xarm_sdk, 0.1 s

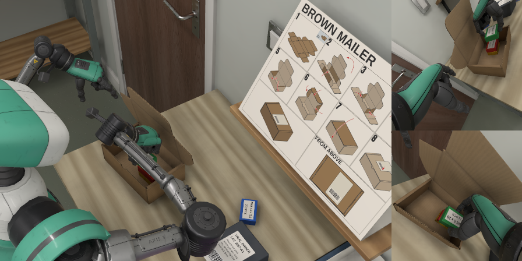R 428 50 915, -3 -1 -100, 99 10 -3, 27, tips 15 16 124, 15 70 125, 7 45 62, -10 43 56, -22 42 51. L 457 304 936, 12 -12 -98, -69 70 -17, 62, tips 15 5 125, 15 -99 125, 6 -44 74, -10 -40 67, -21 -40 60. Base. Camera -91 -769 2083, 44 50 -74, 75 -66 -1
right.set_servo_cartesian([427.6, 49.8, 914.7, -178.2, 0.2, 95.8])
right.set_gripper_position(238)
right.move_thumb(15.5, 15.9, 124.4)
right.move_index(15.4, 70.2, 125.3)
right.move_middle(6.7, 45.2, 62.5)
right.move_ring(-10.2, 42.7, 55.7)
right.move_little(-21.9, 41.9, 50.8)
left.set_servo_cartesian([456.7, 303.8, 936.2, -170.1, 0.2, -135.1])
left.set_gripper_position(546)
left.move_thumb(15.3, 5.4, 124.7)
left.move_index(14.8, -98.8, 124.9)
left.move_middle(5.9, -43.8, 74.1)
left.move_ring(-10.1, -40.0, 66.6)
left.move_little(-21.1, -39.5, 59.9)
base.move(0.0, 0.0, 0.0)

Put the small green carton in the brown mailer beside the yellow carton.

right.set_servo_cartesian([436.2, 103.1, 904.3, -179.6, -0.5, 91.8])
right.set_gripper_position(103)
right.move_thumb(16.6, 31.8, 122.2)
right.move_index(16.9, 55.7, 122.2)
right.move_middle(6.8, 45.2, 62.4)
right.move_ring(-10.6, 42.2, 56.1)
right.move_little(-21.3, 41.3, 50.9)
left.set_servo_cartesian([456.7, 303.6, 936.5, -170.0, 0.2, -135.1])
left.set_gripper_position(549)
left.move_thumb(15.3, 5.3, 124.7)
left.move_index(14.7, -98.9, 124.9)
left.move_middle(5.9, -43.5, 74.0)
left.move_ring(-10.2, -40.6, 66.0)
left.move_little(-21.2, -39.5, 60.5)
base.move(0.0, 0.1, 0.0)
